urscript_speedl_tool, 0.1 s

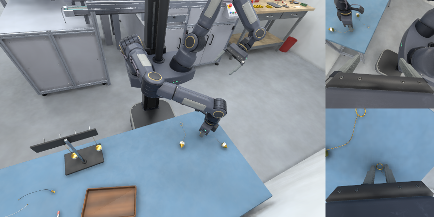R 304 712 419, 1 100 0, 60 0 80, 26. L 408 481 738, -60 73 -33, -60 -14 78, 110. Camera 724, 8 77 63, 99 -10 0

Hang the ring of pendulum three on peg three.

speedl(in_tool([-0.001, 0.001, -0.005, 0.00, 0.00, 0.00]), a=5) # right
rq_move(231) # right
speedl(in_tool([0.000, 0.000, 0.000, 0.00, 0.00, 0.00]), a=5) # left
rq_move(0) # left
